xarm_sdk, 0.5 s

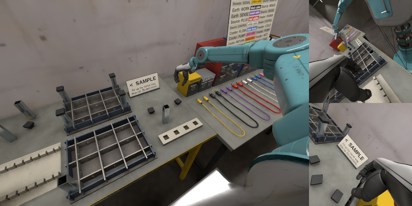R 571 -492 174, 0 0 -100, 99 14 0, 26, tips 16 27 124, 21 67 125, 4 67 125. L 459 318 226, 0 0 -100, 0 100 0, 46, tips 15 -16 124, 21 -77 125, 4 -77 126. Base. Head -31 44. Camera 110 -42 612, 62 -37 -70, -51 -86 0
right.set_servo_cartesian([571.5, -491.7, 174.0, -179.8, 0.0, 97.9])
right.set_gripper_position(228)
right.move_thumb(15.5, 26.7, 124.0)
right.move_index(21.3, 67.4, 125.1)
right.move_middle(4.0, 67.5, 124.8)
left.set_servo_cartesian([459.3, 318.0, 226.1, -179.9, 0.3, -179.8])
left.set_gripper_position(409)
left.move_thumb(14.7, -16.1, 124.1)
left.move_index(21.2, -77.3, 125.4)
left.move_middle(3.7, -77.4, 125.6)
base.move(0.0, 0.0, 0.0)
head.move(-30.7, 44.1)

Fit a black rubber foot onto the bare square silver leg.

right.set_servo_cartesian([570.5, -493.7, 74.7, -179.9, 0.0, 97.9])
right.set_gripper_position(475)
right.move_thumb(15.5, 12.7, 124.0)
right.move_index(21.3, 81.4, 125.1)
right.move_middle(4.0, 81.5, 124.8)
left.set_servo_cartesian([459.4, 318.0, 226.0, -179.9, 0.3, -179.8])
left.set_gripper_position(410)
left.move_thumb(14.8, -16.2, 124.2)
left.move_index(21.1, -76.8, 125.3)
left.move_middle(3.7, -77.3, 125.6)
base.move(0.0, -0.1, 0.0)
head.move(-30.6, 44.1)
